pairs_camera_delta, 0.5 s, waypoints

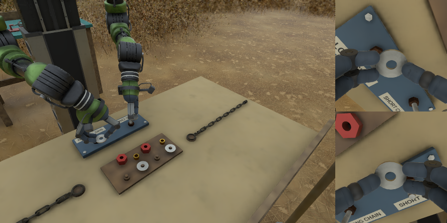R -222 91 668, 2 79 61, -97 16 -18, 24, tips 0 -21 129, 12 21 131, -12 21 131. L -132 21 764, -2 83 56, 8 56 -82, 24, tips 0 21 129, 12 -21 131, -12 -21 131. Base. Camera 1411, 3 -80 -60

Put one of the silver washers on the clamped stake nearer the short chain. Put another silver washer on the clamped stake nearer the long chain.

R: position x=-39 y=-18 z=+39 rotation rx=+0.2 ry=-1.6 rz=-1.1 grip=-15 thumb thumb_x=+0 thumb_y=+11 thumb_z=-6 index index_x=+0 index_y=-9 index_z=-4 middle middle_x=+0 middle_y=-8 middle_z=-4 | L: position x=-15 y=-6 z=+24 rotation rx=+0.2 ry=-0.1 rz=+0.0 grip=-15 thumb thumb_x=+0 thumb_y=-10 thumb_z=-5 index index_x=+0 index_y=+8 index_z=-3 middle middle_x=+0 middle_y=+8 middle_z=-4 | base forward=+0 left=+0 turn_left=+0.0
